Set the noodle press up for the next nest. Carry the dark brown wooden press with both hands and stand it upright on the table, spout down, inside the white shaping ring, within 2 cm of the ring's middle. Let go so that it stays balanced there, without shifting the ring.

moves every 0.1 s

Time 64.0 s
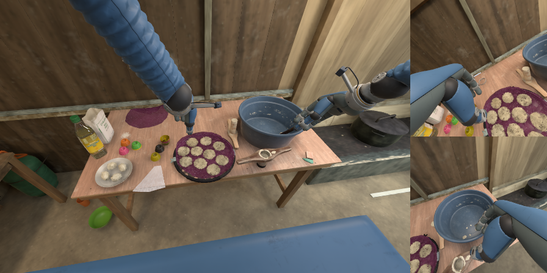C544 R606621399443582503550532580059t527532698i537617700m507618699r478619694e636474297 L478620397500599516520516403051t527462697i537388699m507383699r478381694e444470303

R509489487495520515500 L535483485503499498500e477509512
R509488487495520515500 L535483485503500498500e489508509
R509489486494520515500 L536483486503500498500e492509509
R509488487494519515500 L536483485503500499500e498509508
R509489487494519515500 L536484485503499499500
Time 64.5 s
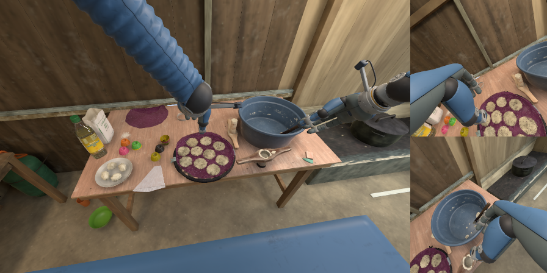C544 R609617395430570515562548563060t527532698i537618699m507618699r478619694e641473290 L491614392500598521522520405059t527467698i537382700m507383699r478381694e438471305

R508489486494519515500 L536484485503499499500e510507504
R508489486495520515500 L536484485503499499500e508509506
R508489486495520515500 L536483486503499499500e508510507
R507488486495520515500 L535483486504500499500e508512508
R506489486494519515500 L536483486504500499500e506515511
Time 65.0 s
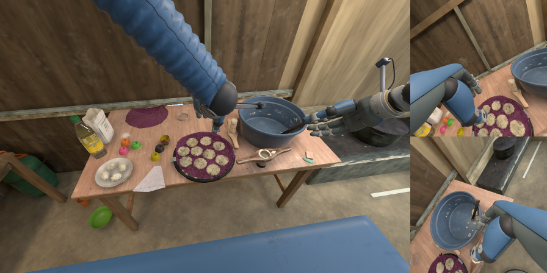C544 R612613392424557530565564542060t527532698i537618699m507618699r478619694e644472283 L505608388500597525524525406059t527467698i537382700m507383699r478381694e441473306

R506489486494519515500 L536483486504500499500e509514509
R506489486495519515500 L536484486504499499500e509517511
R506489486495519515500 L536484486503499499500e509518512
R506488486495519516500e502498490 L536484485503499499500e512517510
R506488486494519516500e495493497 L537483486504499499500e510520513
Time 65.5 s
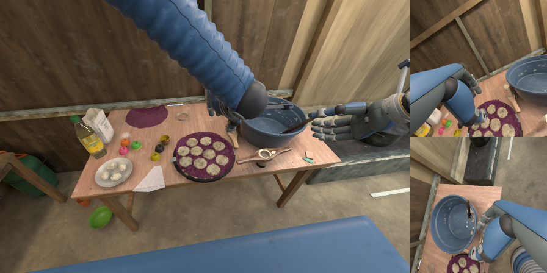C544 R614608388424544547558579521060t527532698i537618699m507617699r478619694e646471276 L518602383500595530525529408059t527467698i537382700m507383699r478381694e444477308

R505488486494519516500e488488502 L536483486504500499500e514520511
R505488486495519515500e484486506 L536483486504500499500e515520511
R505488486495520515500e482485507 L536484486504500499500e516522511
R505488487495520515500e481485508 L536483486504499498500e519521509
R505488487495520515500e481486508 L536484485504499499500e520522508
